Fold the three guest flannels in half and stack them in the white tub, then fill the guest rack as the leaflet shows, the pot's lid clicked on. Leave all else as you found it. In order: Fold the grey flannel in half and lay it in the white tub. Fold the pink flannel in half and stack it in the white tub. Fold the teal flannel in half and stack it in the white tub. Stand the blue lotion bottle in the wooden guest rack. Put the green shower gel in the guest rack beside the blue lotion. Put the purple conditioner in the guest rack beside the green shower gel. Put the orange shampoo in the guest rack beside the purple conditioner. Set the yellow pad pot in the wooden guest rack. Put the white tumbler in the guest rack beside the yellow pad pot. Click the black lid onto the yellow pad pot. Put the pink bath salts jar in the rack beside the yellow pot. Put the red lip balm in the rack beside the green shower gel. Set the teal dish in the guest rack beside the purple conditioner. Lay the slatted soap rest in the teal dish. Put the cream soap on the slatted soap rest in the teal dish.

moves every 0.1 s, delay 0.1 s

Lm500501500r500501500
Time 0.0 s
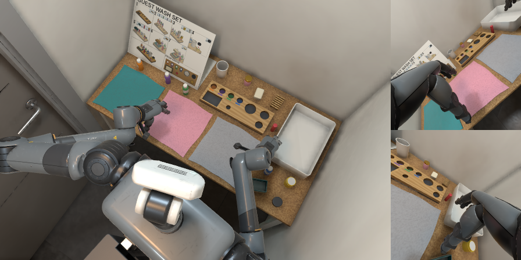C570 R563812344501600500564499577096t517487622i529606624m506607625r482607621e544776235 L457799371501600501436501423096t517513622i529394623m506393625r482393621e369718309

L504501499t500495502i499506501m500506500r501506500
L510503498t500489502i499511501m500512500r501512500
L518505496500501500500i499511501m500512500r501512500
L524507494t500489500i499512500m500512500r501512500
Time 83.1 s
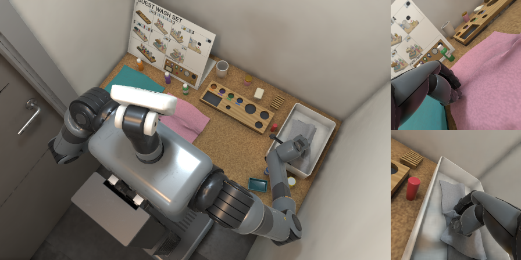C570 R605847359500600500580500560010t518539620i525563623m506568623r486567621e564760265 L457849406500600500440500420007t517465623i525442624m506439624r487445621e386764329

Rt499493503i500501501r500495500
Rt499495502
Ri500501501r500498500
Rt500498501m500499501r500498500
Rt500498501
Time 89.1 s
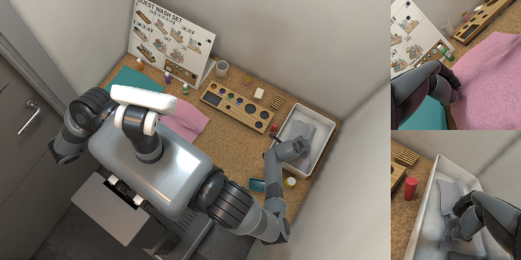C570 R605847358500600500583500555050t517514624i527580625m506580625r484580621e557765265 L457849406500600500440500420007t517465623i524442624m506439624r487445621e386764329

R500503500
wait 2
R500502500
hold
Ri500500501
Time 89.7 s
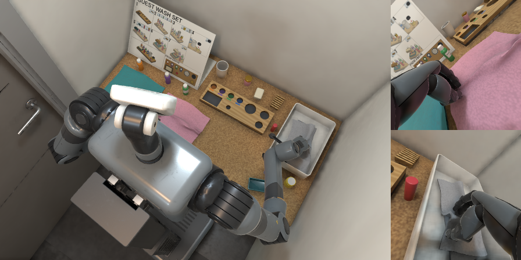C570 R605847358501600500583500555050t517513624i527580625m506580624r484580621e557765265 L457849406500600501440500420007t517465623i524442624m506439624r487445621e386764329

hold
R500502500500499501500t500496500i500505501m500505501r500504500
R501502499500498501500t500489500i501512500m500512500r499509500
R501502498500496500500t500481499i502520499m500520500r499514500
R502502497500495500500t500480498i502520498m500520499r499512500
R503501496500494500500t500489499i501515498m500516499
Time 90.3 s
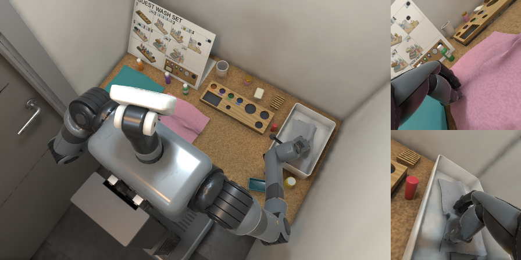C570 R605847358500600500581499558070t517504624i528590625m506590625r484589622e558765265 L457849406500600501440500420007t517465623i524442624m506439624r487445621e386764329

R504502496499494501500t500499500
R503502497499493501500t500504501i500502499m500504499
R503501497500493500500i500498500m500500499
R503501496500494500500t500503501i500496501m500498501
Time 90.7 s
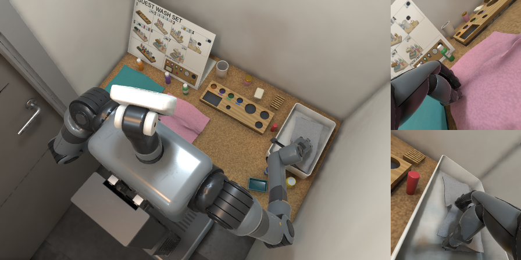C570 R606847356500600500575500567092t517496623i529605623m506604623r483596621e561762262 L457849406500600500440500420007t517465623i524442624m506439624r487445621e386764329

R503501496500494501500t500506501i499494502r500498500
R503501497500494501500t500514501i499488503m500494502
R502502498499495501500t501521501i499484503m500492501
R501502498499497500500t501521500i499485502m500492501
